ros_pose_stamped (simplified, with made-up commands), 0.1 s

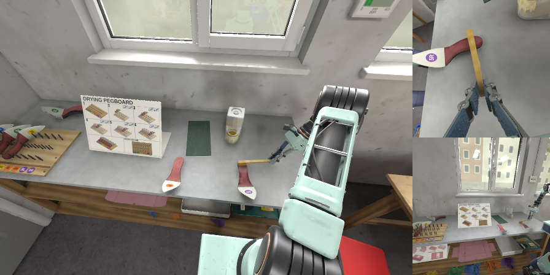R 506 -143 53, -22 52 -82, 97 13 -18, 13. Base. Head 6 49. Camera -4 143 764, 66 7 -75, 10 -99 0
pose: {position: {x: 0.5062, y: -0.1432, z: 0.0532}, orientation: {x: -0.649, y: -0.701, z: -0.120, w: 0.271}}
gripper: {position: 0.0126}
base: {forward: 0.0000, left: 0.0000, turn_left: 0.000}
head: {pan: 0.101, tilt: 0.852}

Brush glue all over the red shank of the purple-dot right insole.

pose: {position: {x: 0.5073, y: -0.1434, z: 0.0522}, orientation: {x: -0.648, y: -0.701, z: -0.118, w: 0.274}}
gripper: {position: 0.0092}
base: {forward: 0.0001, left: 0.0001, turn_left: 0.000}
head: {pan: 0.098, tilt: 0.850}
